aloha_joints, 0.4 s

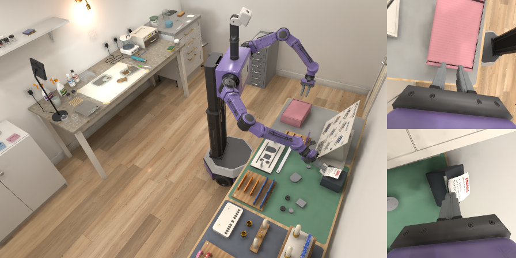R joints 67 52 89 63 12 30 -18, 732 -473 93, 82 -24 -52, 50 -14 86, 0. L joints 121 16 16 81 18 -58 85, 553 174 131, -10 -41 -91, -97 24 0, 27. Torso joints 799. Base. Camera 520 -1615 1461, -35 63 -70, 92 38 -11
[2.117, 0.285, 0.272, 1.419, 0.312, -1.004, 1.489, 0.29, 1.169, 0.908, 1.556, 1.095, 0.207, 0.521, -0.318, 0.00, 0.799, 0.000, 0.000, 0.000]

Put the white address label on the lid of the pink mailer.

[2.120, 0.287, 0.271, 1.422, 0.312, -1.003, 1.488, 0.29, 1.254, 0.922, 1.508, 1.112, 0.343, 0.546, -0.433, 0.00, 0.799, 0.000, 0.000, 0.000]
